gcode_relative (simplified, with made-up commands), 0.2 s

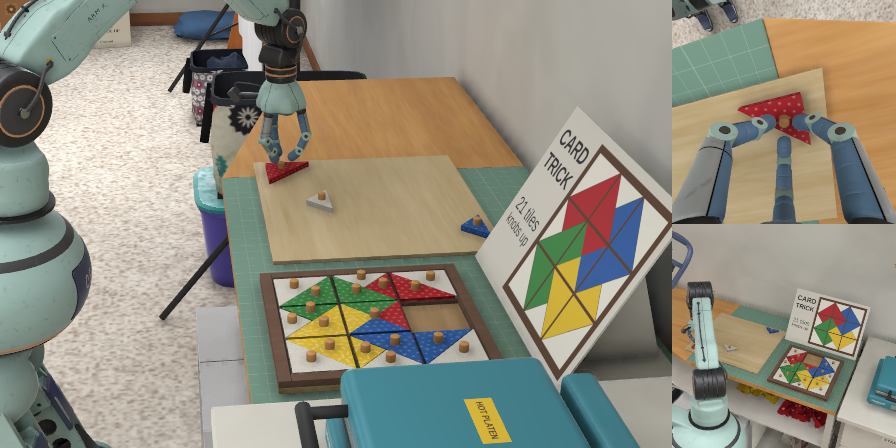R 446 366 50, 0 0 -100, 70 71 0, 23, tips 0 -19 146, 17 10 147, -17 10 147. Base. Camera 249 -1655 842, 14 90 -42, 99 -14 2

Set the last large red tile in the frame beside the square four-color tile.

G91 G1 X-0.4 Y-1.1 Z-10.7 A0.0 B0.0 C0.0 S23.1
